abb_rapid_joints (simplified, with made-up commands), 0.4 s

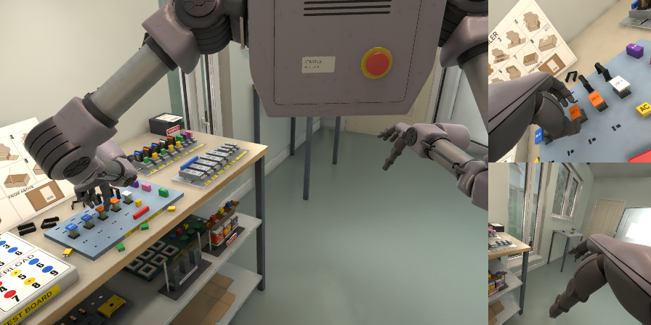R joints -46 11 139 17 -26 17, 316 -239 211, 45 38 -81, 89 -17 42, 96, tips 15 -12 123, 26 105 124, 5 106 125, -16 106 122, -40 102 103. L joints -35 49 95 2 -51 92, 277 613 63, 0 0 -100, -49 -87 0, 38, tips 15 -20 124, 23 -74 125, 5 -73 125, -11 -41 66, -27 -38 59. Torso joints 641. Base. Camera -658 134 655, 90 3 -44, 2 -100 -3
T_ROB_R: MoveAbsJ [-45.8,11.4,138.7,17.2,-25.9,17.0], v10, fine, tool0;
T_ROB_R: g_MoveTo 96.0;
T_ROB_R: Set_thumb [15.0,-12.1,123.1];
T_ROB_R: Set_index [25.9,105.5,124.4];
T_ROB_R: Set_middle [5.0,106.4,125.3];
T_ROB_R: Set_ring [-16.1,106.2,121.7];
T_ROB_R: Set_little [-39.7,102.0,103.2];
T_ROB_L: MoveAbsJ [-35.0,49.0,94.7,1.7,-50.5,92.3], v10, fine, tool0;
T_ROB_L: g_MoveTo 38.2;
T_ROB_L: Set_thumb [14.7,-20.2,124.0];
T_ROB_L: Set_index [22.9,-73.5,125.2];
T_ROB_L: Set_middle [5.0,-73.3,124.7];
T_ROB_L: Set_ring [-11.3,-40.5,65.8];
T_ROB_L: Set_little [-27.0,-37.5,59.3];
Set_torso [641.2];
Set_base [0.0,0.0,0.0];

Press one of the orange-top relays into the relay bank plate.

T_ROB_R: MoveAbsJ [-45.8,11.5,138.7,17.2,-25.9,17.0], v10, fine, tool0;
T_ROB_R: Set_index [25.9,105.4,124.4];
T_ROB_R: Set_ring [-16.1,106.2,121.8];
T_ROB_L: MoveAbsJ [-32.3,45.6,91.4,0.1,-49.2,89.4], v40, fine, tool0;
T_ROB_L: g_MoveTo 38.3;
T_ROB_L: Set_thumb [14.8,-19.8,124.0];
T_ROB_L: Set_index [23.1,-73.6,125.2];
T_ROB_L: Set_middle [5.0,-73.4,124.7];
T_ROB_L: Set_ring [-11.5,-40.5,65.9];
T_ROB_L: Set_little [-27.4,-37.6,58.6];
